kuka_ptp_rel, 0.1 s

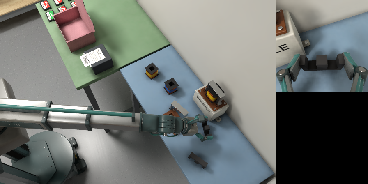R joints 33 86 142 176 19 -29 158, 882 -498 46, 79 -33 -52, -38 -92 0, 79. Torso joints 572. Camera 477 -678 1060, 20 43 -88, 87 -49 -4

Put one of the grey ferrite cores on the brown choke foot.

PTP_REL {A1 0.19, A2 1.44, A3 -5.0, A4 -5.2, A5 1.84, A6 -2.08, A7 -2.26}
GRIP(69.6)
